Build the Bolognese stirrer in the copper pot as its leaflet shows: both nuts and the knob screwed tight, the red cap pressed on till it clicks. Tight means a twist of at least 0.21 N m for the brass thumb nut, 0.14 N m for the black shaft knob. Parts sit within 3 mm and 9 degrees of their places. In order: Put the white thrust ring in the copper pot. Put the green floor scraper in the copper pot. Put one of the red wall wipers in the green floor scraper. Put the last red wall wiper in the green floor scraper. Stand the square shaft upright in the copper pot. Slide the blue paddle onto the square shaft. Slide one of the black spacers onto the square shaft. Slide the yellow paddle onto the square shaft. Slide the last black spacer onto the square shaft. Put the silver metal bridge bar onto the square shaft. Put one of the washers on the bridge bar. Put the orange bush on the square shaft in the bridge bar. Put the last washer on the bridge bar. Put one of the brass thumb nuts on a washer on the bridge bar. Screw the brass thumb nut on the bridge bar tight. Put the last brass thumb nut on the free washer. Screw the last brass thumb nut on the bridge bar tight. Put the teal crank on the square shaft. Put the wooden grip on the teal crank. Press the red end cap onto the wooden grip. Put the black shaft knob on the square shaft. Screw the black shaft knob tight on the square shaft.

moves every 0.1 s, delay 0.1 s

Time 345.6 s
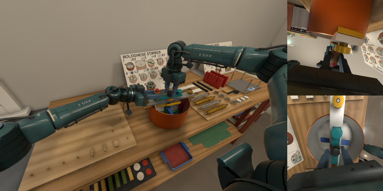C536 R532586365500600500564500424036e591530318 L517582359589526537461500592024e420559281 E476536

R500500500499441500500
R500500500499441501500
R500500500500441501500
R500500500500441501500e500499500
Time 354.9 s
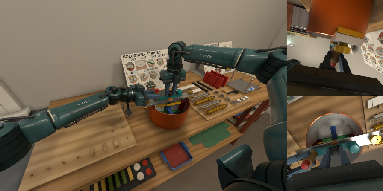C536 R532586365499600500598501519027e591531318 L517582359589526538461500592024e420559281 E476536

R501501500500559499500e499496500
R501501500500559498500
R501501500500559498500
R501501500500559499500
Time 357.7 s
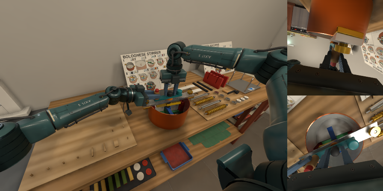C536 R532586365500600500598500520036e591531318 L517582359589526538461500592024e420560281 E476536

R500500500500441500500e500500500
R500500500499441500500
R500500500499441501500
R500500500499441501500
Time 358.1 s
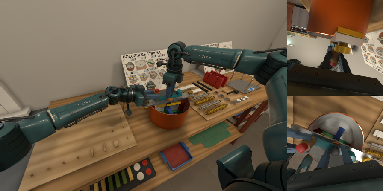C536 R532586365500600500549500587036e591532318 L517582359589526537461500592024e420560281 E476536

R500500500500441500500e500500500
R500500500500441500500
R500500500500441500500
R500500500499442501500
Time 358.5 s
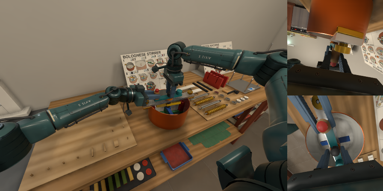C536 R532586365500600500466500594036e591533318 L517582359589526537461500592024e420560281 E476536

R500500500499441501500e500500500
R500500500500441500500
R500500500500454500481
R500501500499477500500
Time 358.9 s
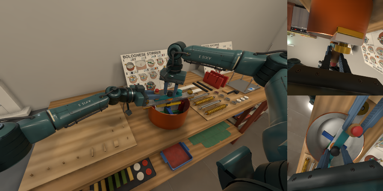C536 R532586365500600500407500538036e591533318 L517582359589526537461500592024e420560281 E476536

hold
hold
hold
hold
R500500500501513500500
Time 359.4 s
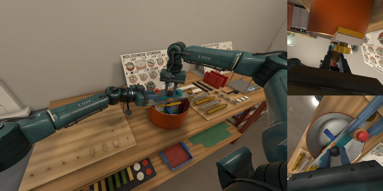C536 R532587365500600500404500527027e591534319 L517582359589526537461500592024e420560281 E476536

R500500500501535500500
R500500500501552500500e501498499
R500500501500558500500
R500500501500559499500
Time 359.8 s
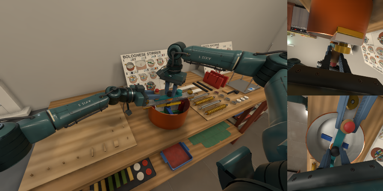C536 R532587365500600500431500573027e591534318 L517582359589526538461500592024e420560281 E476536

R500500500501559499500e500496499
R500500500501559499500
R501500500501559500500
R501500500501559499500
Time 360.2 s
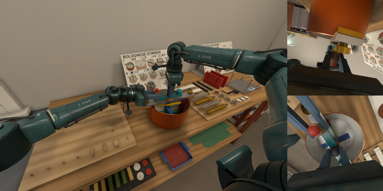C536 R532586365500600500510500600027e591532318 L517582359589526538461500592024e420559281 E476536

R500500500501559499500
R500500500501559499500e499495500
R500500501501559499500
R501500500501559499500
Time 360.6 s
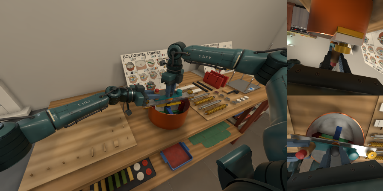C536 R532587365500600500582500558027e591532318 L517582359589526538461500592024e420560281 E476536

R501500500500559499500
R501500500500559499500
R501500500500559499500e498494500
R501500500501559499500
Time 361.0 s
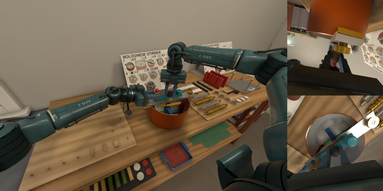C536 R532587365499600500597501476027e591532318 L517582359589526538461500592024e420560281 E476536

R501500500500559498500
R501500500500559498500
R500500500500559499500
R500500500500559499500
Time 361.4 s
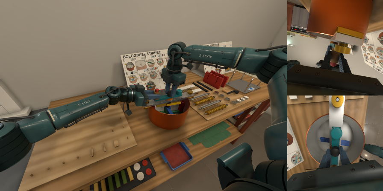C536 R532587365500600500546500411027e591530318 L517582359589526537461500592024e420560281 E476536

R500500500500560499500e498495500
R500500500500546500500
R500500500500523500500
hold
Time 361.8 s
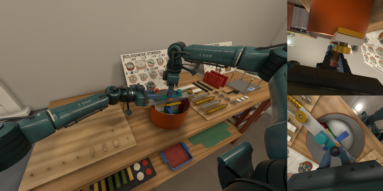C536 R532586365500600500475500403026e591529318 L517582359589525538461500592024e420559281 E476536

hold
R500500500500500500514
R500500500500500500509
hold
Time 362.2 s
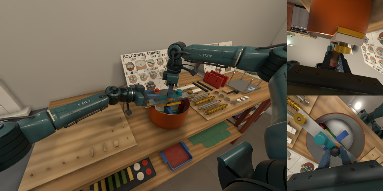C536 R532586365500600500473500404034e591529318 L517582359589526537461500592024e420559281 E476536

hold
R500500500500496500500
R500500500500476500500
R500499500500455500500
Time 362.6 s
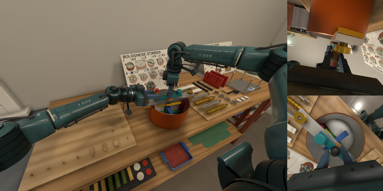C536 R532586365500600500479500402035e591529318 L517582359589526537461500592024e420559281 E476536

R500499499499444500500
R500500500499441500500e500500500
R500501500500441500500
R499500500500441501500
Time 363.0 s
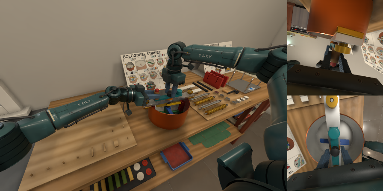C536 R532586365500600500556499417035e591530318 L517582359589526537461500592024e420559281 E476536

R500500500499441501500
R500500501499441500500
R500500500500441500500e500500500
R500500500500441501500
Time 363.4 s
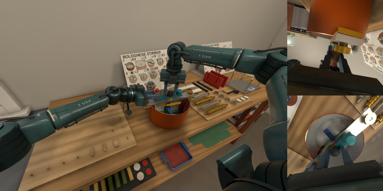C536 R532587365501600499599499488035e591531318 L517582359589526538461500592024e420560281 E476536

R500499500500441501500
R501500500500441500500
R500500500500441500500e500500500
R500500500499441500500
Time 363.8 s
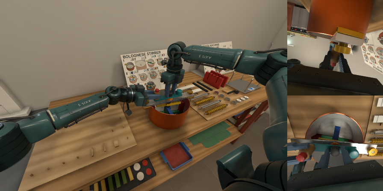C536 R532586365500600500574500567035e591532318 L517582359589526537461500592024e420560281 E476536

R499500500499441500500
R500500500499441501500
R500500500499441501500e500500500
R500500500500441500500
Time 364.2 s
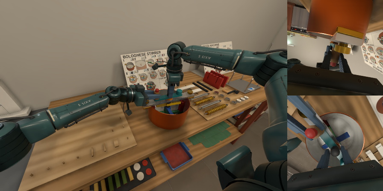C536 R532586365500600500497500600035e591533318 L517582359589526537461500592024e420560281 E476536

R500500500500441500500
R500501500499441500500
R500500500499442501500
R500500500500445501482e500499500
